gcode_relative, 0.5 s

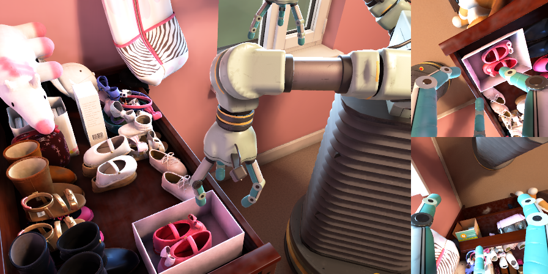R 451 40 261, 0 0 -100, 0 100 0, 142, tips 0 -82 147, 71 41 147, -71 41 147. L 473 606 175, 4 12 -99, 65 75 12, 77, tips 0 48 147, 40 -23 147, -40 -23 147. Camera 391 1029 661, 21 -74 -64, -96 -28 1

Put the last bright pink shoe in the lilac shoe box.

T2 G91 G1 X-30.5 Y-43.2 Z22.8 A0.0 B0.0 C0.0 S88.8
